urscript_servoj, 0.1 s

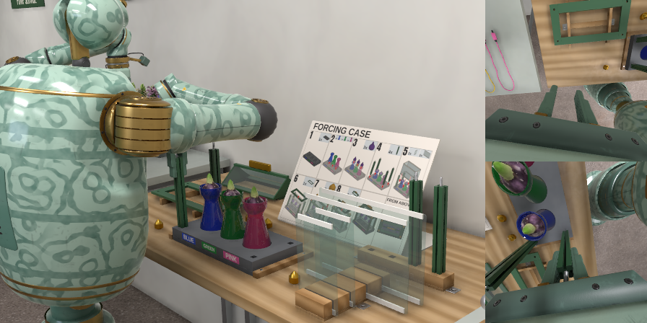R joints 91 -1 -82 101 -140 124 150, 361 79 188, 0 1 -100, -100 3 0, 20. L joints 137 77 -107 111 154 -134 64, 402 408 317, 0 0 -100, -34 -94 0, 34. Torso joints 291. Base. Camera -521 -1230 600, 62 74 -24, 76 -65 -5
servoj([1.5906, -0.0188, -1.4238, 1.7691, -2.4407, 2.1608, 2.6141]) # right
rq_move(209) # right
servoj([2.3843, 1.3508, -1.8622, 1.9355, 2.6944, -2.3366, 1.1177]) # left
rq_move(177) # left
set_torso([0.291])
set_base([0.000, 0.000, 0.0000])

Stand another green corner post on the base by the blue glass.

servoj([1.5893, -0.0174, -1.4244, 1.7705, -2.4410, 2.1604, 2.6144]) # right
rq_move(167) # right
set_base([0.000, 0.000, 0.0004])
